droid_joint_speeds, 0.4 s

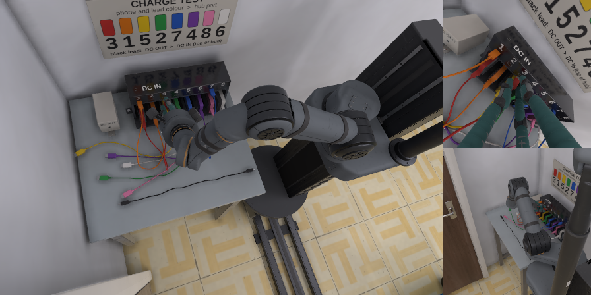R joints -42 53 58 96 115 -63 75, 567 -211 136, 1 -82 -57, 1 -57 82, 19. Torso joints 788. Base. Camera 678 267 960, -27 -32 -91, -94 30 17

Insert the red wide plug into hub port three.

[0.03, 0.02, -0.01, 0.01, -0.05, 0.05, -0.02, 1.00, 0.000, 0.000, 0.000, 0.000]
